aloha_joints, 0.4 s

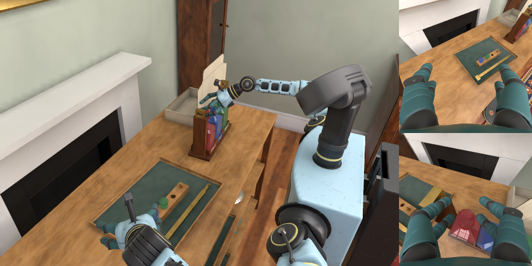R joints 54 91 -54 100 -68 36 -116, 592 -418 239, 75 33 -58, 40 -91 -1, 47, tips 19 -32 131, 19 32 131, -19 29 130, -19 -29 131. L joints 52 115 -41 127 136 -41 58, 468 301 335, 61 -52 -59, -64 -77 2, 112, tips 19 66 131, 19 -66 131, -19 -66 131, -19 66 131. Torso joints 688. Base. Camera 133 666 937, 33 -75 -58, -91 -42 2
[0.899, 2.001, -0.710, 2.222, 2.365, -0.718, 1.016, 1.00, 0.019, 0.066, 0.131, 0.019, -0.066, 0.131, -0.019, -0.066, 0.131, -0.019, 0.066, 0.131, 0.934, 1.585, -0.951, 1.738, -1.193, 0.624, -2.027, 0.42, 0.019, -0.032, 0.131, 0.019, 0.032, 0.131, -0.019, 0.029, 0.130, -0.019, -0.029, 0.131, 0.688, 0.000, 0.000, 0.000]

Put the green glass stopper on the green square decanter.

[0.900, 2.000, -0.711, 2.222, 2.367, -0.719, 1.013, 1.00, 0.019, 0.066, 0.131, 0.019, -0.066, 0.131, -0.019, -0.066, 0.131, -0.019, 0.066, 0.131, 0.948, 1.588, -0.939, 1.741, -1.201, 0.646, -2.009, 0.42, 0.019, -0.032, 0.131, 0.019, 0.032, 0.131, -0.019, 0.031, 0.131, -0.019, -0.031, 0.131, 0.688, 0.000, 0.000, 0.000]
